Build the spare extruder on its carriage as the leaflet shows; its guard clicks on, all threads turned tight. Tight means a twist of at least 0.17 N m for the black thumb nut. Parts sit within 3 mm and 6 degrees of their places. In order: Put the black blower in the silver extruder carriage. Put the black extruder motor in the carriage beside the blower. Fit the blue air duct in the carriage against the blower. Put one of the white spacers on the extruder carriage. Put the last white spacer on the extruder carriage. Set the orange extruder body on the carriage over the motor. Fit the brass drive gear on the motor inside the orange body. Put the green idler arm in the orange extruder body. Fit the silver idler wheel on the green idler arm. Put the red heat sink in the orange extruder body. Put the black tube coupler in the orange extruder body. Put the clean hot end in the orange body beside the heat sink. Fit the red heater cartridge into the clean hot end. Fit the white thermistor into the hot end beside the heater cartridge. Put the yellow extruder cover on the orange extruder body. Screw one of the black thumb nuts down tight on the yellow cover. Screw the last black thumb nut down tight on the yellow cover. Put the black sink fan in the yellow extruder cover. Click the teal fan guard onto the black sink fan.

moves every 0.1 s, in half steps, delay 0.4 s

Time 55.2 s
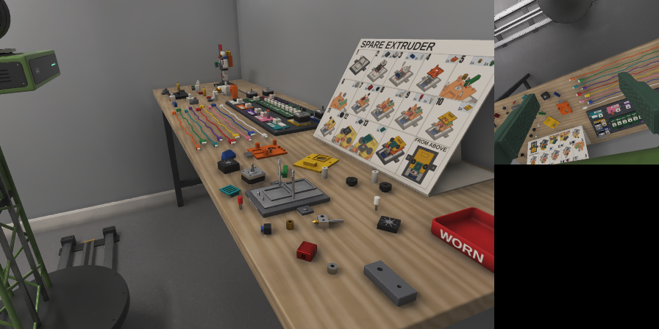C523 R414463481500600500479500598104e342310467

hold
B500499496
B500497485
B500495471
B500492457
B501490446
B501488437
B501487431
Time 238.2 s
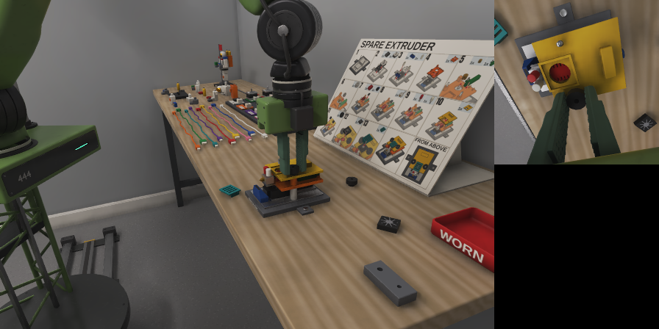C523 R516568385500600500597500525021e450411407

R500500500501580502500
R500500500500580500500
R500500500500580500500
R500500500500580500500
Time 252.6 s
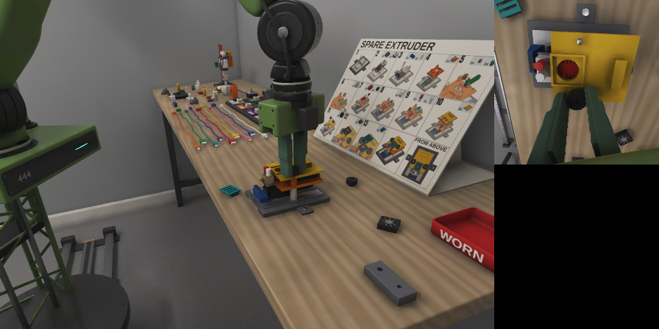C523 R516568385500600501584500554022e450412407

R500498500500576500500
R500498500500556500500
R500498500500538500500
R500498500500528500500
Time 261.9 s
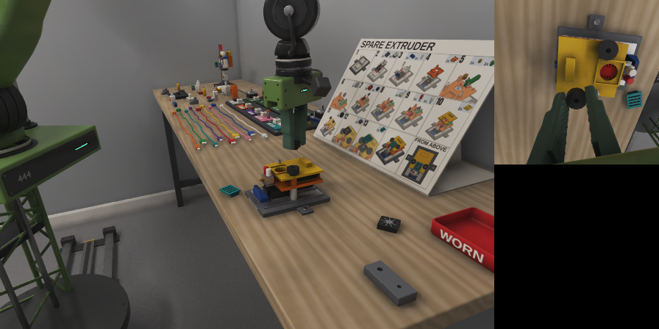C523 R517561400500600500429500430022e448407417

hold
R500500500
hold
hold
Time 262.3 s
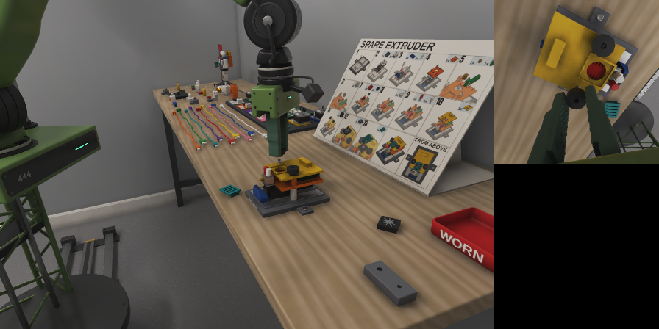C523 R510564400500600500451500413022e446406416

R500502500
R500504500
R500508500
R500510500
R500512500
R500510500
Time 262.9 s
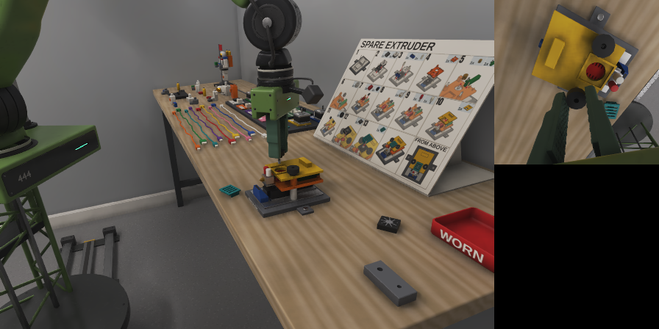C523 R510565400500600500451500413022e446406416

R500506500
hold
hold
R500502500500534500490
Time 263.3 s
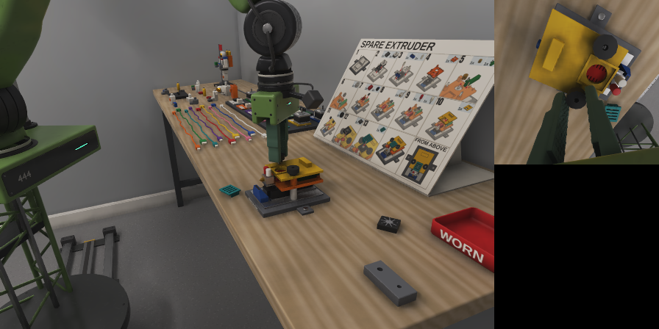C523 R510567400500600500451500413022e448407416

R501502502500568500500
R501502502500580500500
R500502500500580500500
R500502500500582500500
R500502500501582502500
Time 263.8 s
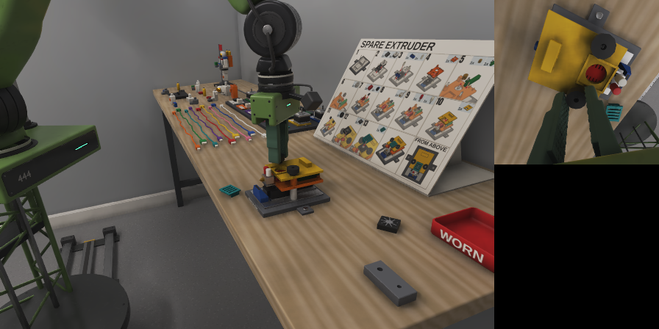C523 R510567400500600500442500418022e448407415

R500502500501582502500
R500502500500582500500
R500502500500580500500
R500502500501580502500
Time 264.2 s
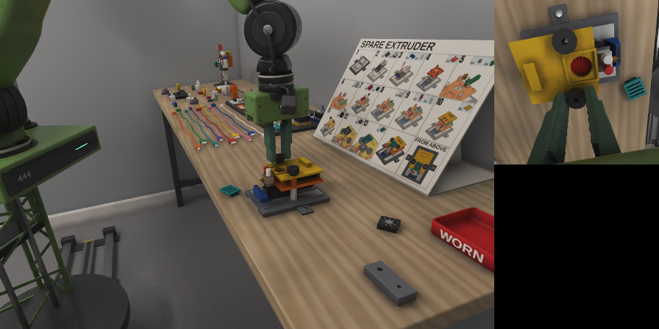C523 R510567400500600500406500466021e448408416

R499502498501582502500
R497502500500582500500
R497502500501582502500
R497502500501582502500
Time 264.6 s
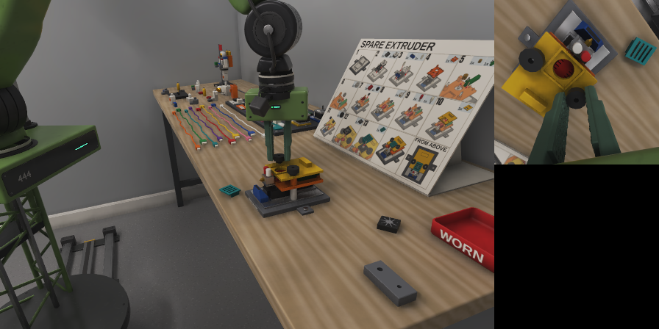C523 R511567400501600500404500526021e448408416

R497502500500580500500
R497502500501580502500
R497502500501582502500
R497502500501582502500
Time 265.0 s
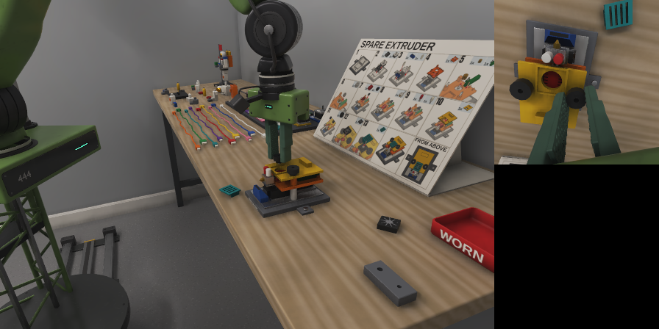C523 R511567400500600500437500578021e448408415

R496502501501582502500
R496502501501582502500
R496502501501580502500
R497502502501580502500
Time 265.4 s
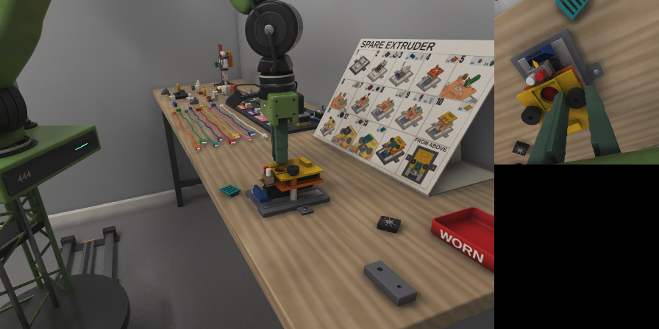C523 R511567399501600500493500600021e448408415

R497502502501582502500
R497502502501582502500
R497502502501582502500
R497502502500580500500
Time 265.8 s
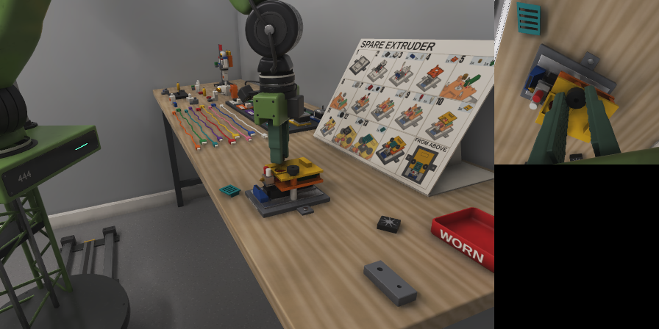C523 R511567399500600500552500586021e448408415

R497502502500580500500
R497504502503582500500
R498504504503582500500
R498504504500582500500
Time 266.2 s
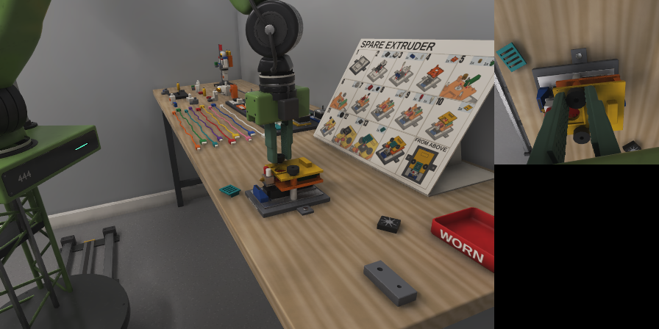C523 R511567399500600500592500539021e448408415

R498504504500580500500
R498504504501580502500
R500504503500582500500
R500504503500582500500
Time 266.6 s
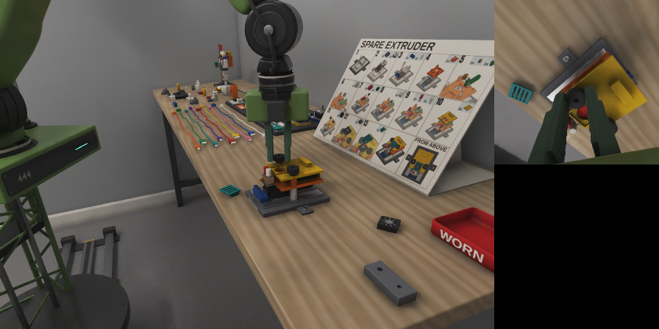C523 R510567399500600500598500479021e448408415

R500504503500582500500
R500504503500580500500
R500504503500580500500
R500504503500568500500
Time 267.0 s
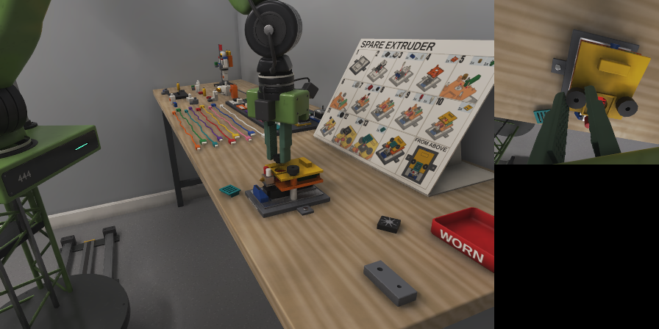C523 R510567399500600500568500427021e448408415

R500504503500538500500
hold
hold
R501502502500466500510
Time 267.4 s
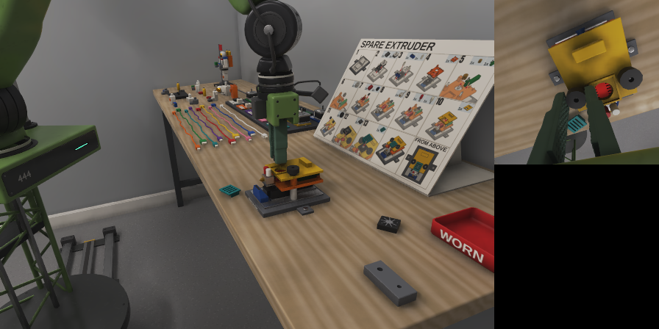C523 R510567399500600500513500401021e448408416

R501502502500432500508
R501500502500420500500
R500498500500418500500
R502498499502420499500
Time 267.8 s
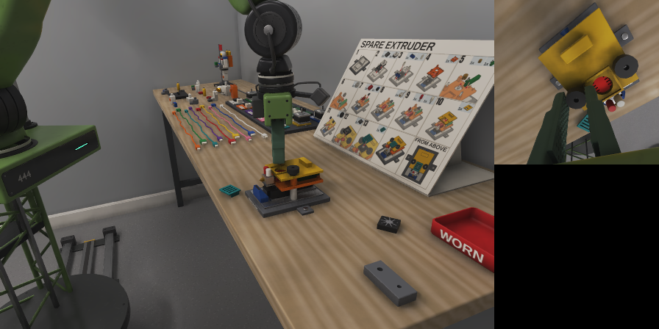C523 R510567399500600500497500400021e448408416

R502498499500420500500
R499498498500420500500
R500500500500420500500
R502502499500420500500
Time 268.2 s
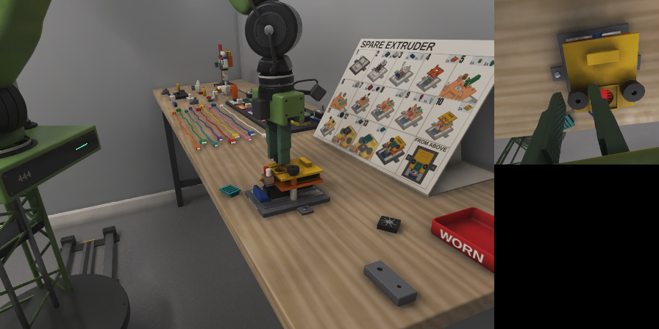C523 R510567400500600500551500414030e448408416

R501500502500420500500
R500498500500420500500
R500500500500420500500
R500502500500420500500
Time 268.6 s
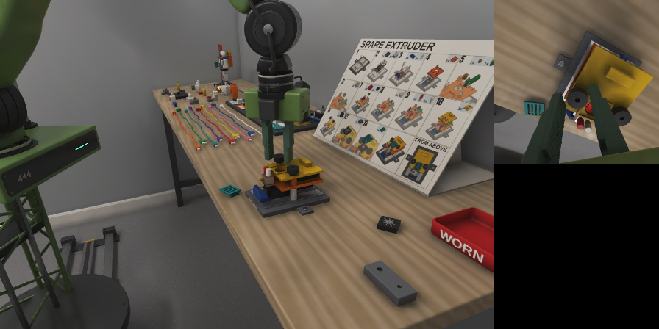C523 R510567399500600500591500459030e448408415

R500500500500420500500
R500500500500420500500
R500500500500418500500
R500500500500418500500
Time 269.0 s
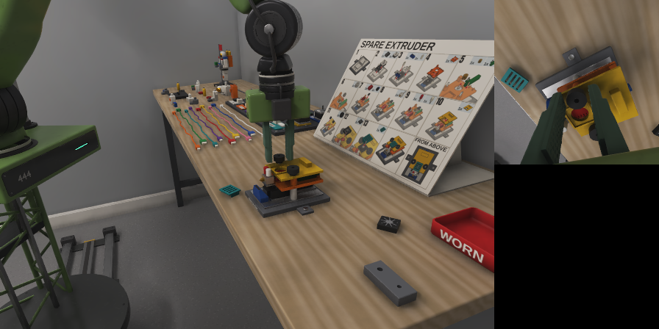C523 R510567400500600500598500520030e448408416

R500500500500420500500
R500500500500420500500
R500500500500420500500
R500500500500420500500
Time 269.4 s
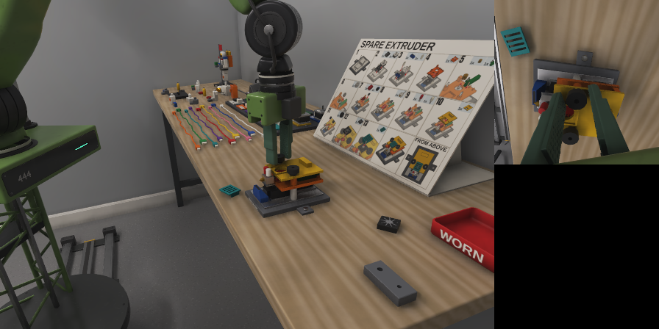C523 R510567400500600500568500573030e448408415

R500500500500420500500
R500500500500420500500
R500500500500420500500
R501500502500420500500
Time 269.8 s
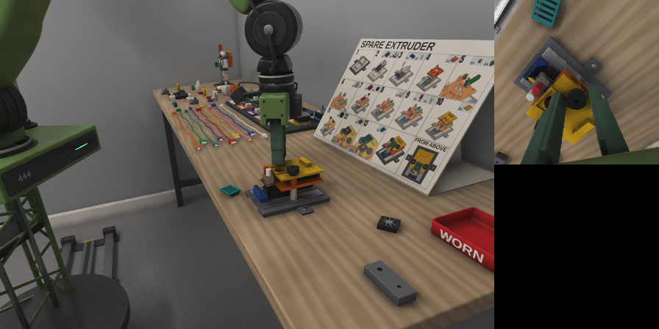C523 R510567400500600500513500599030e448408415

R501500502500420500500
R500500500500420500500
R499500498500420500500
R500500500500420500500
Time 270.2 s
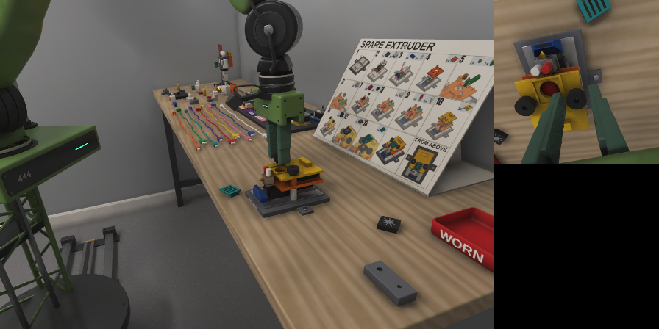C523 R510567400500600500453500588030e448408415

R500500500500420500500
R500500500500420500500
R500500500500420500500
R498500501500420500500
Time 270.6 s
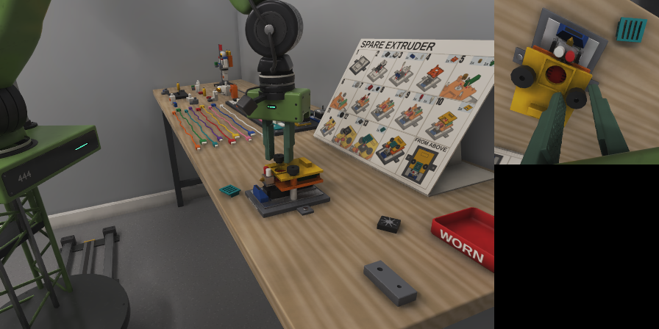C523 R510567400500600500411500545030e448408415

R498500501500420500500
R500500500500440500483
R502500499500500500500
R500500500500556500500
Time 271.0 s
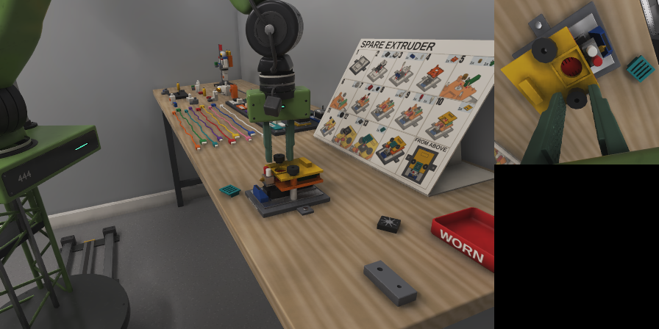C523 R510567400500600500401500485030e448408416

R500500500500578500500
R500500500500582500500
R500500500500582500500
R500500500500580500500
